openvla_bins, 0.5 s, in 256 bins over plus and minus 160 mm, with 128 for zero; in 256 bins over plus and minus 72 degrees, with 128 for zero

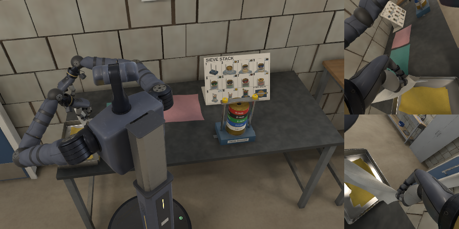R -580 -88 1721, 2 73 68, -82 40 -41, 0, tips 16 31 123, 18 45 124, 6 43 124, -10 43 56, -22 42 51. L -446 14 1608, 5 71 70, -82 43 -38, 0, tips 15 -29 124, 19 -45 124, 6 -41 122, -10 -43 56, -22 -42 51. Base. Camera 1324, -3 -72 -69

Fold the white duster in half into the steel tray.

109 146 111 129 147 146 0 128 128 128 128 128 128 128 128 128 128 128 128 128 128 128 73 164 93 129 148 146 0 128 128 128 128 128 128 128 128 128 128 128 128 128 128 128 128 128 128
